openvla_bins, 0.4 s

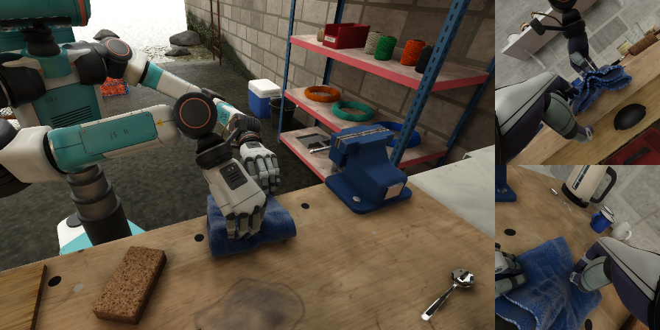R 2 114 485, 5 82 58, 64 42 -64, 2, tips 18 40 122, 16 60 122, 3 55 125, -13 49 120, -28 52 107. L 20 66 604, 13 98 -15, -17 17 97, 70, tips 15 -5 122, 21 -90 123, 4 -90 123, -13 -91 120, -28 -90 104. Camera 566, 2 -81 -58

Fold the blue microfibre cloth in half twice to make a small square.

130 127 128 128 128 128 0 128 128 128 128 128 128 128 128 128 128 128 128 128 128 128 129 128 129 128 128 128 191 128 128 128 128 128 128 128 128 128 128 128 128 128 128 128
